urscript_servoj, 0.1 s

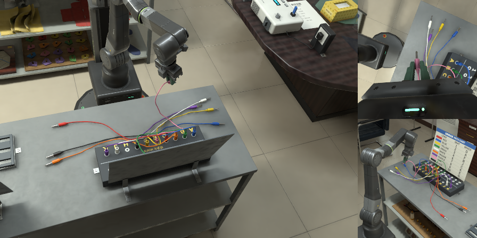R joints -21 17 63 16 101 86, 473 155 208, -12 24 -96, 89 46 0, 13. Torso joints 227. Base. Camera 1375 -250 1232, -54 29 -79, 33 94 12
servoj([-0.3663, 0.3030, 1.1053, 0.2732, 1.7551, 1.5020])
rq_move(224)
set_torso([0.227])
set_base([0.000, 0.000, 0.0000])

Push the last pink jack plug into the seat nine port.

servoj([-0.3061, 0.3115, 1.0954, 0.1454, 1.7732, 1.3156])
rq_move(255)
set_base([0.000, 0.000, -0.0001])
